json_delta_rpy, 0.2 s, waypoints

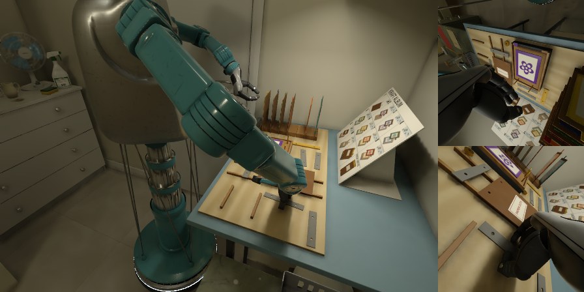R 401 -348 5, 0 0 -100, 67 74 0, 12, tips 17 28 106, 17 67 108, 6 43 74. L 440 77 230, 89 -18 -43, 41 73 55, 15, tips 16 -32 124, 21 -62 125, 4 -62 125. Base. Camera 82 -811 540, 18 83 -52, 98 -21 -1

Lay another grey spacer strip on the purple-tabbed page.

{"right": {"position": {"x": 0.1, "y": -0.2, "z": -0.3}, "thumb": {"thumb_x": -0.5, "thumb_y": -0.8, "thumb_z": 0.2}, "index": {"index_x": 0.1, "index_y": 0.6, "index_z": -0.1}, "middle": {"middle_x": 0.0, "middle_y": -0.1, "middle_z": 0.4}}, "left": {"position": {"x": 39.3, "y": 21.0, "z": 23.6}, "rotation": {"roll": -11.2, "pitch": 11.6, "yaw": 26.6}, "grip": 0.16, "thumb": {"thumb_x": 0.0, "thumb_y": 0.2, "thumb_z": 0.0}, "index": {"index_x": -0.2, "index_y": -0.1, "index_z": 0.0}, "middle": {"middle_x": 1.0, "middle_y": 0.0, "middle_z": -0.1}}, "base": {"forward": -0.7, "left": 0.3, "turn_left": 0.0}}
